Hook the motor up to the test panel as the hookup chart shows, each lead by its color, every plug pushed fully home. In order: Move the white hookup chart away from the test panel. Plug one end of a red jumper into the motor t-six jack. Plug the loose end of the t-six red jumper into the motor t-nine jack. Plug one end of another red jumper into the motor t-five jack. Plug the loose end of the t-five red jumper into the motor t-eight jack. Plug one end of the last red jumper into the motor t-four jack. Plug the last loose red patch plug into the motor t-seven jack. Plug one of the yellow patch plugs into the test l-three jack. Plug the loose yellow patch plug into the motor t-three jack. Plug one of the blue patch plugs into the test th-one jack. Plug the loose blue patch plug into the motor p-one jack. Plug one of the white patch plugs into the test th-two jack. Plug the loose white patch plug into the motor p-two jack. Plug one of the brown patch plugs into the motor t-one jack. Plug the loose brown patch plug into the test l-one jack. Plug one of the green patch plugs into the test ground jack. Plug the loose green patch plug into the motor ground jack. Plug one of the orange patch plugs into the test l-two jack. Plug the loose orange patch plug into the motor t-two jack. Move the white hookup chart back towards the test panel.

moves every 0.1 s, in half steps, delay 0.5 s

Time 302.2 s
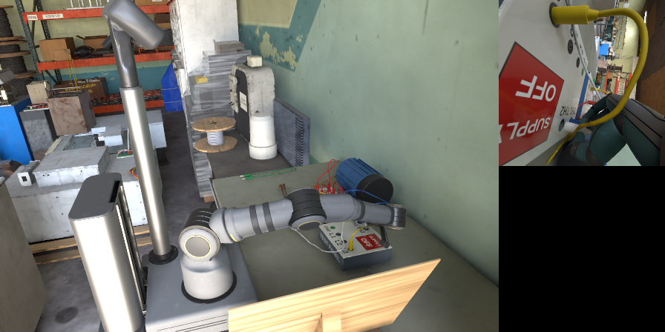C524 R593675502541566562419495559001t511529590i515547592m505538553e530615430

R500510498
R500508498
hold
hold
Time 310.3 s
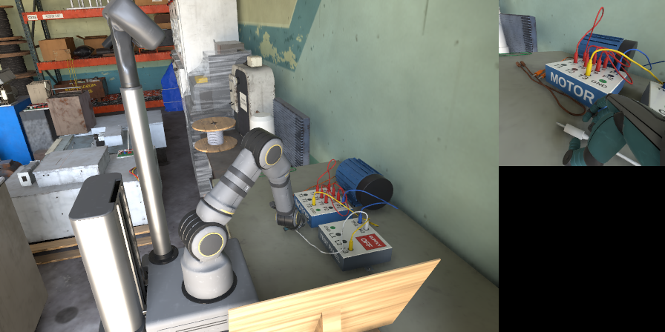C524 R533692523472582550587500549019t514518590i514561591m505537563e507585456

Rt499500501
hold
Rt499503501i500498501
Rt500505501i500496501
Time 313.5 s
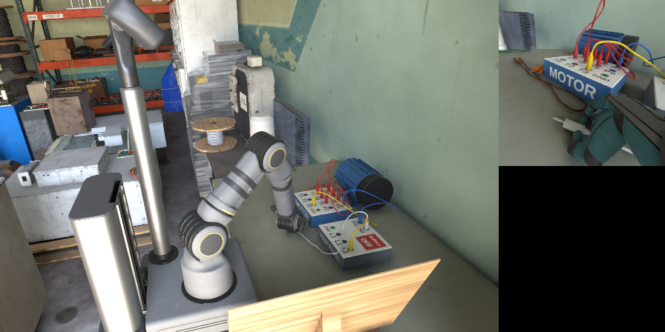C524 R534695524472582550588500548002t515528590i518547591m506537554e508587457

R517358511465492478500t502510495i502490495
R521336515450490469500m500500499
R527322517442490461500t502513493i502487492e417444449
R531314518435488456500t503515492i503486491m500500501
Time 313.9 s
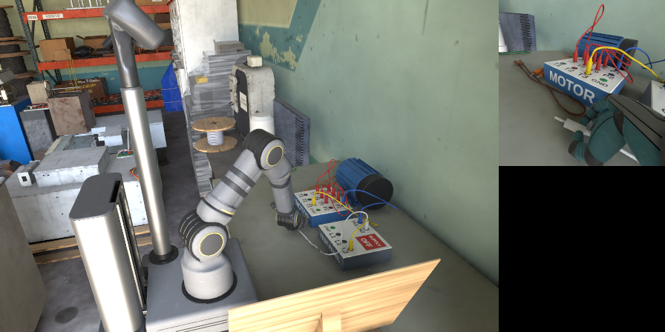C524 R534689524473583549587500549001t514528590i516546591m506538553e505582455

R541318520433488452500t503518490i504484489
R555334523433488448500t504519489i504482487
R572364530435488448500t504521487i505481485
R596408541435488448500t504522486i505480484
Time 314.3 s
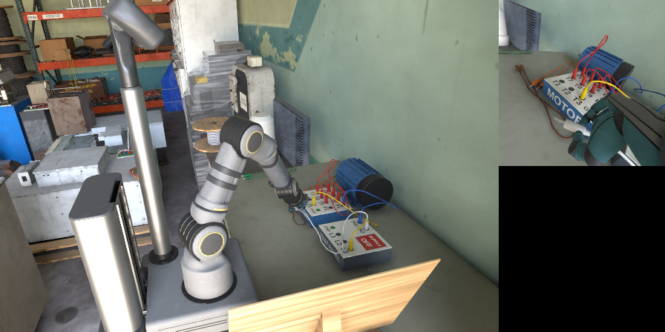C524 R537667525483594529585499553002t514528590i516547592m506538552e490571448

R613460546437490445500
R621520547437490443500
R613570544441490443500
R594608535445490447500
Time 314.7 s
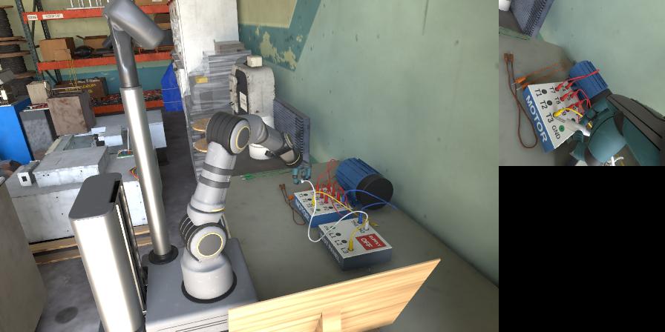C524 R544642528507600494580497559001t515528590i516546591m506538552e487570447

R573626524455490454500
R553626511466492466500e514586575
R538616500479494477500
R524598493
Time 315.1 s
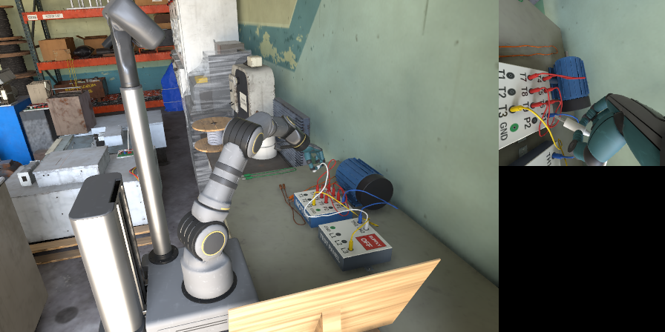C524 R562640534534587464576496564001t515529590i516546591m506538552e497580461

R516580491
R508560492t502519488i504483487
R504540494t502515492i503486491m500500499
R502522496t501511495i502489494
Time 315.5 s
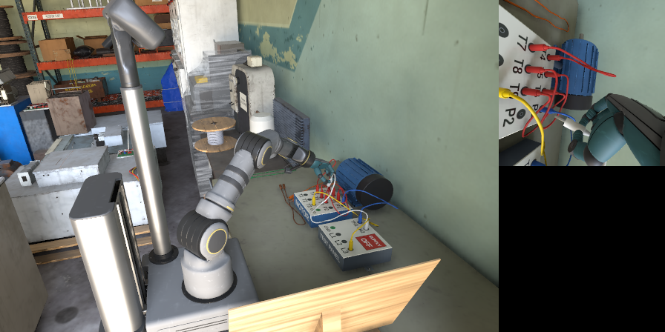C524 R572655536550571450573496568001t515529590i516546591m506538552e500591472

hold
hold
hold
hold
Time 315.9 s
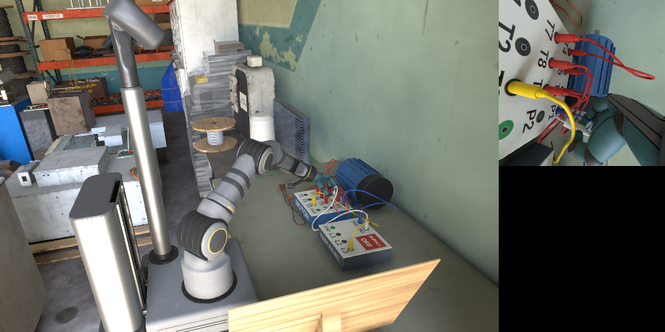C524 R574667535553567449572495569001t515528590i516546591m506538552e501599477

R502506498
R502512496
R502512496
hold
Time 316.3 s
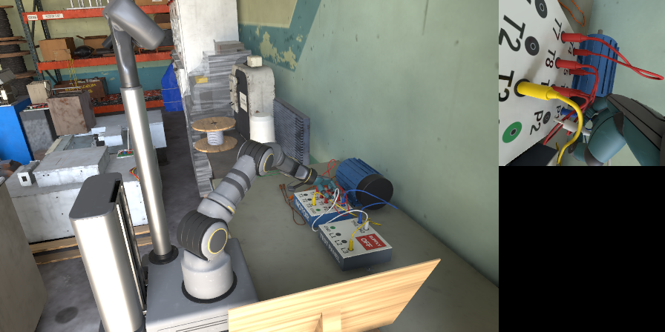C524 R575669535554567449572495569002t514528591i517546592m506538552e502599477

hold
hold
hold
R494498500
